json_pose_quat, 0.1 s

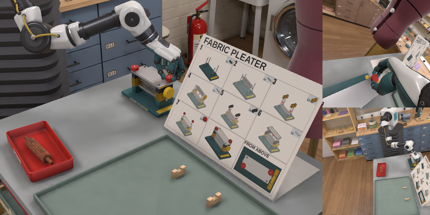R 533 -415 112, 0 1 -100, 97 -22 0, 17, tips 14 32 123, 24 64 125, 6 65 124, -10 42 56, -22 42 51. Base. Camera 433 -1702 786, 5 85 -52, 100 -6 0
{"arm": {"position": [0.533, -0.415, 0.112], "rotation": [0.004, -0.782, -0.623, -0.005], "gripper": 0.017, "thumb": [0.014, 0.032, 0.123], "index": [0.024, 0.064, 0.125], "middle": [0.006, 0.065, 0.124], "ring": [-0.010, 0.042, 0.056], "little": [-0.022, 0.042, 0.051]}, "base": [0.000, 0.000, 0.000]}

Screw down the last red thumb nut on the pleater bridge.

{"arm": {"position": [0.534, -0.415, 0.113], "rotation": [0.003, -0.914, -0.407, 0.001], "gripper": 0.003, "thumb": [0.017, 0.047, 0.118], "index": [0.022, 0.056, 0.122], "middle": [0.006, 0.057, 0.122], "ring": [-0.010, 0.044, 0.055], "little": [-0.021, 0.041, 0.051]}}
